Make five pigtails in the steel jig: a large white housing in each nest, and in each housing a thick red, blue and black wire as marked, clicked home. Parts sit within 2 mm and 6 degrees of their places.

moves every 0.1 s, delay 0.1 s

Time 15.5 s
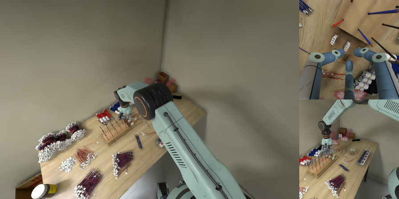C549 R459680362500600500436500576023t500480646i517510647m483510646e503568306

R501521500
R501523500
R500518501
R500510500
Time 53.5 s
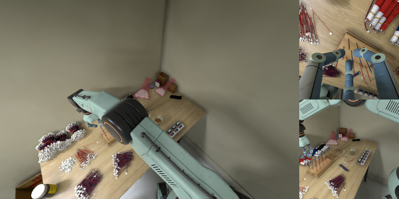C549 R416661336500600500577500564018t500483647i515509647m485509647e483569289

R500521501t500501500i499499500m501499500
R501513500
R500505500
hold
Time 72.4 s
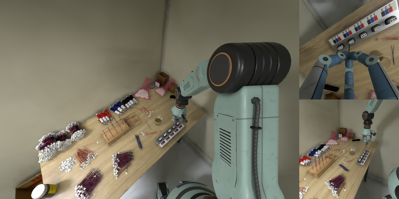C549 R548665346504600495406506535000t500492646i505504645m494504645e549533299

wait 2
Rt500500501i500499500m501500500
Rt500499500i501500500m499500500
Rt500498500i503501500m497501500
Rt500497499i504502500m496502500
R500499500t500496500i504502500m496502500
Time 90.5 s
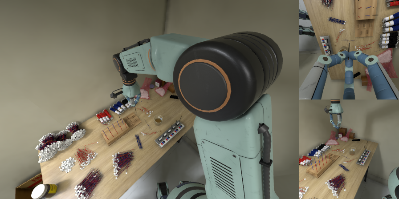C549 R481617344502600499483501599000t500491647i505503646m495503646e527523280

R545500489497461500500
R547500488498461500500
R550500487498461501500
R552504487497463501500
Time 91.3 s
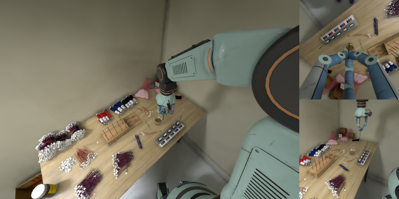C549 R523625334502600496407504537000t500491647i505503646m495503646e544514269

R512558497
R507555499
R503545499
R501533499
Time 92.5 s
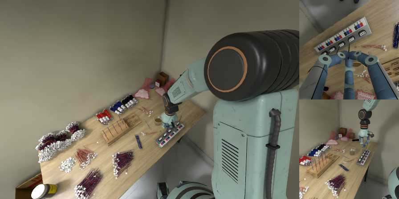C549 R530660331504600496406505535000t500491647i505503646m495503646e541525288

R500507500
R500507500
R500505500
hold
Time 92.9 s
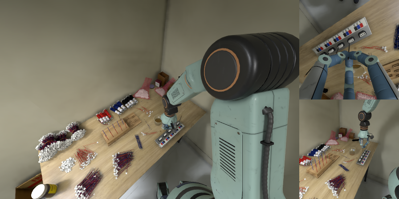C549 R529663331504600496406505535000t500491647i505503646m495503646e540526290

hold
hold
R500502500
R500505500
R500507500
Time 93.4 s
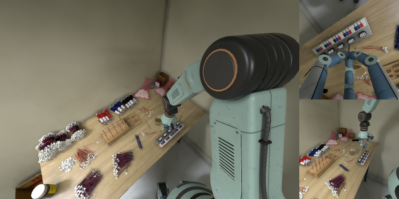C549 R529663331504600496406505535000t500491647i505503646m495503646e540527291

R500507500
hold
hold
hold
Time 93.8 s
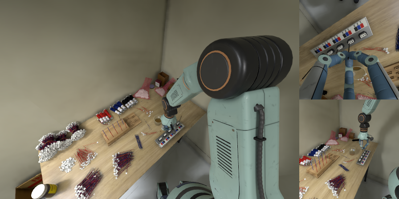C549 R529666331504600496406505535000t500491647i505503646m495503646e540528292

Rt500501500i500500499m500500499
Ri501500500m499500500
Rt500499500i502500500m498500500
Rt500497500i503501500m497501500
R500499500t500495500i505502500m495502500
R500494500t500495499i506503500m495503500
R498480501501503500500t500497499
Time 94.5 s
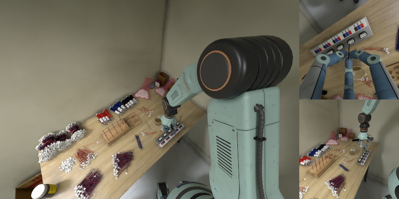C549 R530665331504600496406505535007t500487648i510505646m490505646e540528292

R493470502501508500500m498502501
R475473507501519500500i500501501
R456483514501529499500
R447493518501534499500t500501500
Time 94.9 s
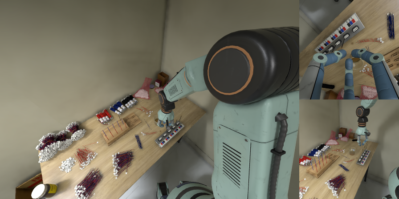C549 R522654334503600497416504554014t500485647i513507647m487507647e539523286

R446498517502536500500
R448500516502537500500
R449500516502537500500
R450500516502537501500
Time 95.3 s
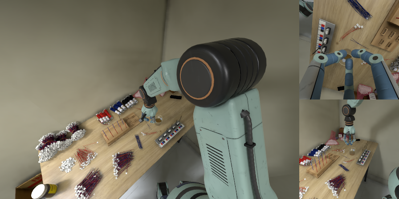C549 R498653341503600497456504590013t500486647i512507647m487507647e529528289

R451500515502537501500
R451501515502538501500
R450501516502538501500
R449502516501537501500
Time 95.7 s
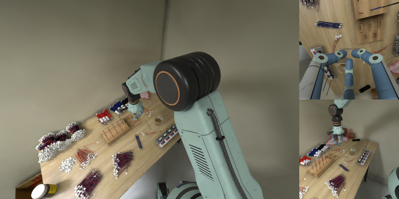C549 R477653348501600499511501599013t500486647i512507647m487507647e518536293

R447503516501537501500
R447504517502535501500
R450506516502532501500
R461510512501524501500
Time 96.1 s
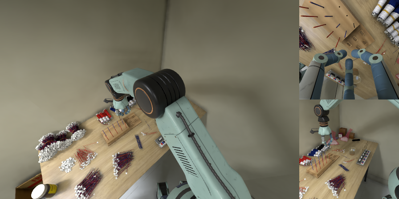C549 R453654355500600500561500579013t500486647i512507647m487507647e506549297

R474512508501516501500
R487507505501509501500
R496502502
hold
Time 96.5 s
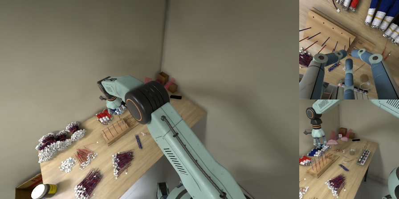C549 R444658358500600500577500564013t500486647i512507647m487507647e499561300

hold
hold
hold
R499507500501500498500
R498514501503500496500
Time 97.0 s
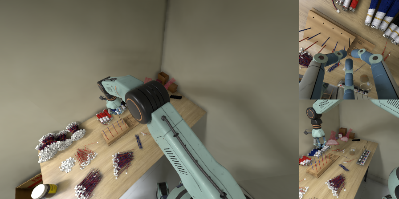C549 R444658358499600501576500565013t500486647i512507647m487507647e499561300

R498522501
R500526500
R501521501
R501513501
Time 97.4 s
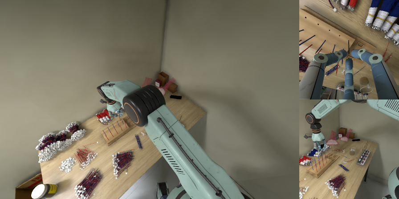C549 R443666358503600503576496564013t500486647i512507647m487507647e496566300

hold
hold
R500500499
hold
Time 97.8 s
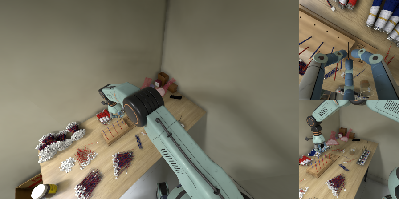C549 R444670359503600503576496564013t500486647i512507647m487507647e496568301

Rt500506500i493496498m507496498
hold
Rm506496499
hold
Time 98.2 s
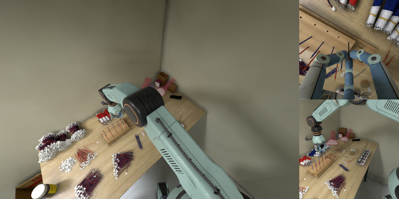C549 R443670358503600503576496564003t500490647i508504646m492505646e496568301

Rt500502500i497498500m504498500
Rt500503499i495498499m505498499
Rt500505499i494497499m506497498
Rt500505498i493497497m507497496
Rt500506497i493497495m507496495
Rt500506496i494497496m506497495
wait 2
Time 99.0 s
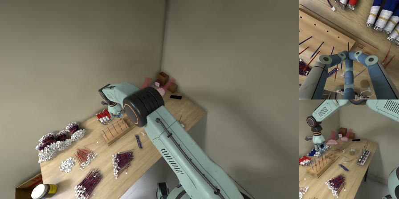C549 R444670358503600503576496564000t500492647i506504646m494504646e496568301

hold
R500488500
R501474499500499500500
R507462496500494500500
R515456493499487499500
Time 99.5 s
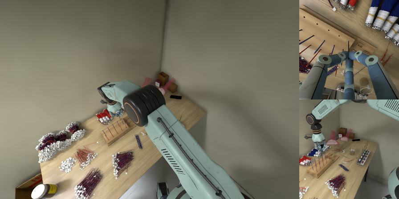C549 R444664358502600503576496565000t500492646i505504646m494504645e497564300

R530463487498477499500
R544477480498468498500
R550487478498464498500
R550492478497463498500
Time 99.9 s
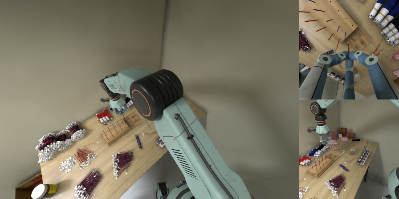C549 R456650352503600503551496586000t500492646i505504646m494504645e506546294

R547496479497463498500
R545498481497464498500
R545499481497463498500
R545500480497463499500
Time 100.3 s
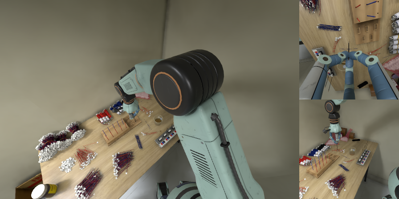C549 R477647343504600502497498600000t500492646i505504646m494504645e518532288

R545501480497463499500
R545501480497463499500
R546503480496464498500
R548506479496464498500
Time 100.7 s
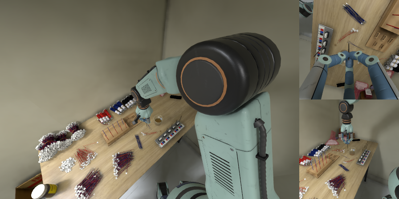C549 R497647334504600501444501583000t500492646i505504646m494504645e529524283

R548511479497465499500
R543516481498470500500
R529521487498479499500
R513523494498488499500
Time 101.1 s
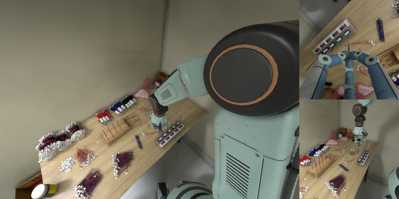C549 R517652325505600500411504545000t500492646i505504646m494504645e537520280

R504516498
hold
hold
hold
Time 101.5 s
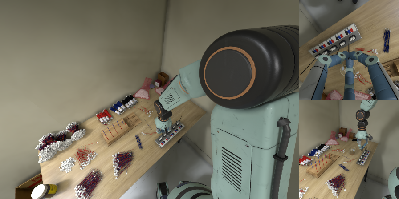C549 R521659323506600499406506535000t500492646i505504646m494504645e536522283

hold
hold
R500500501
hold
hold
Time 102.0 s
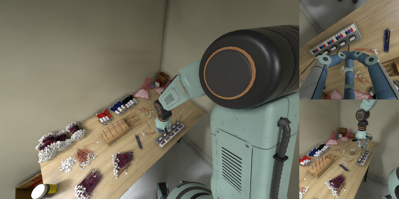C549 R521659324506600499407506535000t500492646i505504646m494504645e536522283

R499500500
hold
R500500500
R501501500499499501500
R501504499498499504500
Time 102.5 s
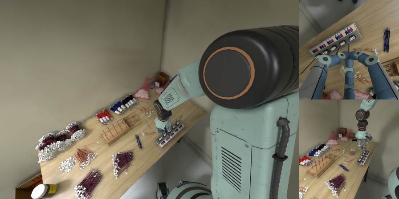C549 R521659324506600499406506535000t500492646i505504646m494504645e536523283

R501506498497500505500
R501506499
R500507500500500501500
R499508500
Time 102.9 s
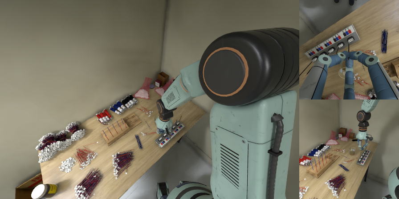C549 R521661323501600496406502534000t500492646i505504646m494504645e537524285

R500506500
hold
hold
hold
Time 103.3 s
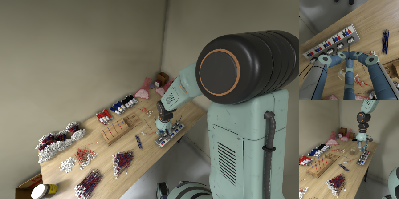C549 R521663323501600496406502534000t500492646i505504646m494504645e537525287

hold
R500503500
R500506500
R500507500
R500506500
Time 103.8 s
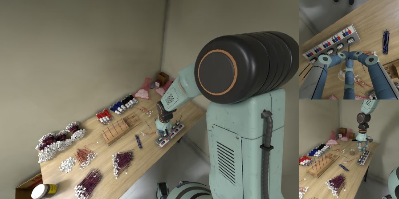C549 R521664323501600496406502534000t500492646i505504646m494504645e536526288

R500505500
hold
hold
hold
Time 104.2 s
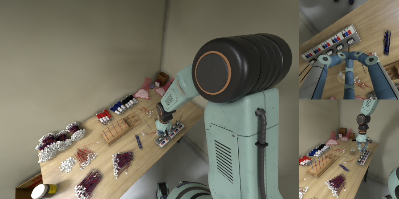C549 R521666323501600496406502534000t500492647i506504646m494504645e536527289

Rt500500501i500499499m500499500
R500500500t500501500i501500500m499500500
Rt500498500i503501500m497501500
Rt500496499i504502500m496502500
Rt500489499i510506500m490505500
Rt500481499i520511500m480511501
Rt500479500i520511500m481511501
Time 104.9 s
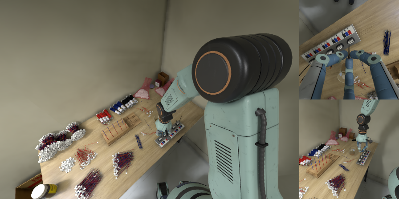C549 R521666323501600496406502534009t500487646i510506646m489506645e536527289

Ri514508500
hold
hold
hold
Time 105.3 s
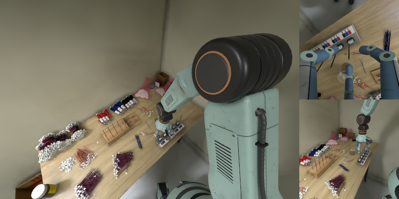C549 R521666323501600496406502534051t500466646i529517646m471517646e536527289

hold
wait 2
R500503500500502500500
R500510500500504500500
R500515500501508500500
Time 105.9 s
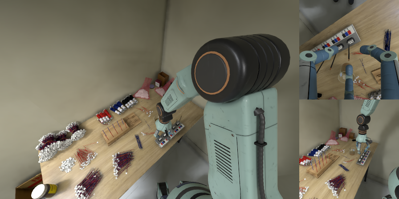C549 R521667323501600496407502536053t500466646i530517646m470517646e536527290

R501516500501514500500
R501515500502517500500
R500514500502518500500
R500514500502517500500
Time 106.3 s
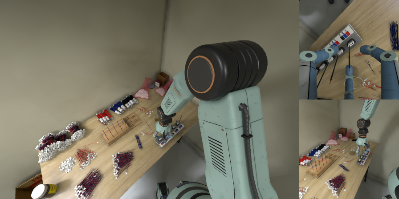C549 R521674323500600498416501555053t500466646i530517646m470517646e534531294

R500515500502517500500
R500516500501515500500
R500518500501512500500
R500518500501508500500
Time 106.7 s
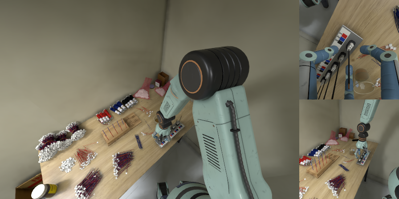C549 R521681324500600500432500573053t500466646i530517646m470517646e533535298

R500515500
R500514500
R500515500
R500513500
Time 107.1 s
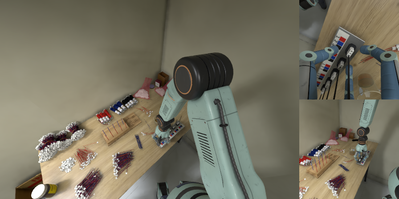C549 R521688324500600501436499577053t500466646i530517646m470517646e531541303

hold
hold
hold
R500493500
R503483502
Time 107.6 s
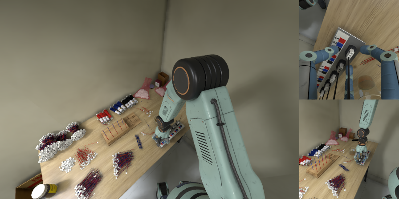C549 R521689324499600501436499577053t500466646i530517646m470517646e530543305

R518486514
R531494526
R524503520
R509509507
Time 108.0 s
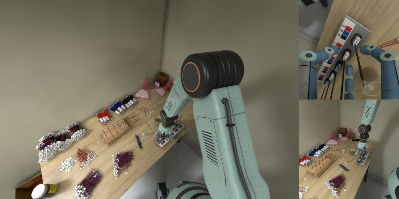C549 R528684330499600501436499577053t500466646i530517646m470517646e537539303

R500514500
R499514500
R500511500
hold
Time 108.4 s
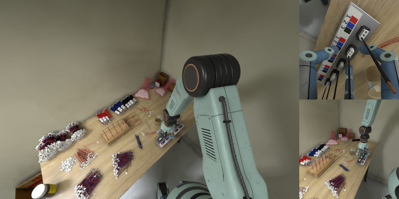C549 R530688332500600501436499577053t500466646i530517646m470517646e538543307

hold
hold
R500493499
R501484501
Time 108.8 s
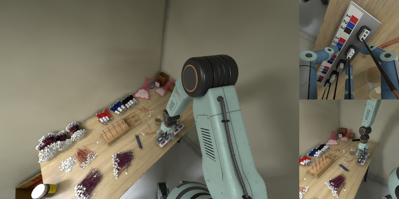C549 R530689331500600500436499577053t500466646i530517646m470517646e538544307

R509486508
R517493514
R521498517
R519500517
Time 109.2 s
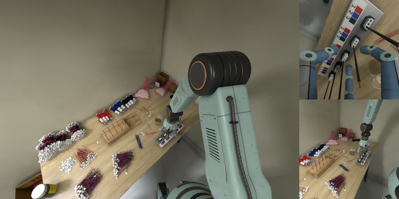C549 R535684336500600501436499577053t500466646i530517646m470517646e541540305

R512505510
R504510503
R500514500
R499515500
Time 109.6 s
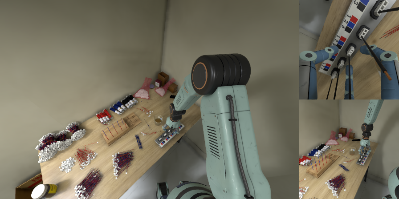C549 R539687339500600500436500577053t500466646i530517646m470517646e544543308

R500511500
hold
hold
hold
R500493499
